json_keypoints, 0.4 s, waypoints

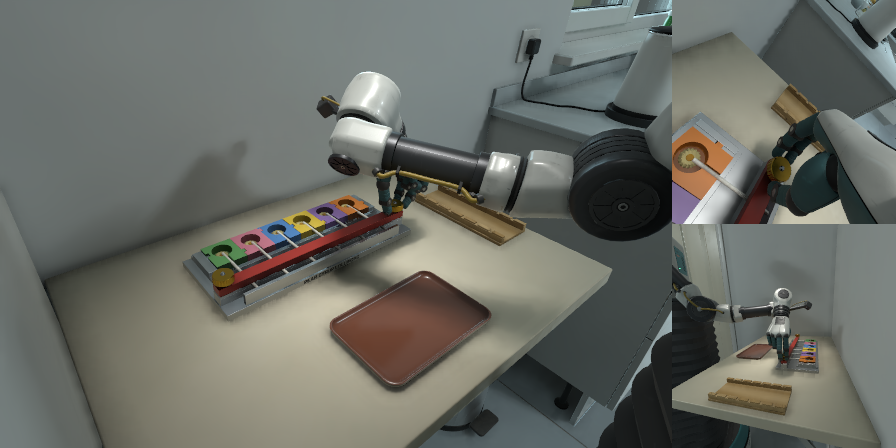R 472 -376 57, 0 0 -100, -40 -92 0, 25, tips 13 25 124, 24 65 126, 6 66 126, -10 41 56, -22 42 51. Base. Camera 340 285 425, 29 -80 -53, -93 -36 2
{"arm": {"points": [472.4, -376.1, 176.9, 481.2, -355.7, 56.8, 463.1, -397.0, 56.9], "thumb": [12.8, 25.3, 124.3], "index": [24.4, 65.0, 126.2], "middle": [5.7, 65.9, 125.8], "ring": [-10.2, 41.4, 56.1], "little": [-22.0, 41.6, 51.0]}, "base": [0.0, 0.0, 0.000]}

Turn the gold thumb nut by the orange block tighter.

{"arm": {"points": [471.3, -376.3, 176.7, 465.5, -348.9, 56.7, 478.2, -403.5, 56.7], "thumb": [14.9, 21.5, 124.3], "index": [23.3, 72.1, 125.0], "middle": [5.7, 71.8, 125.5], "ring": [-10.2, 40.4, 62.1], "little": [-21.0, 38.3, 55.3]}, "base": [0.1, 0.1, 0.000]}
